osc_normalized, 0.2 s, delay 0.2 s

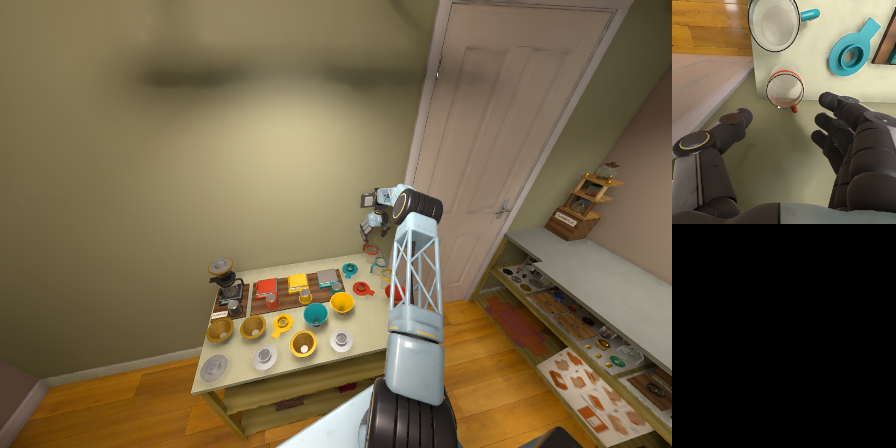R 829 -509 195, 12 -3 -99, 27 96 1, 86, tips 0 -56 176, 30 54 178, 0 54 178, -30 54 178. Base. Camera 18 163 1000, 73 -38 -58, -46 -89 0

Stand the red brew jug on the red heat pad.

[-0.001, -0.003, -0.202, 0.001, 0.001, 0.011, -0.14, 0.000, 0.000, 0.000, 0.000, 0.000, 0.000, 0.000, 0.000, 0.000, 0.000, 0.000, 0.000, 0.000, 0.000, 0.000]
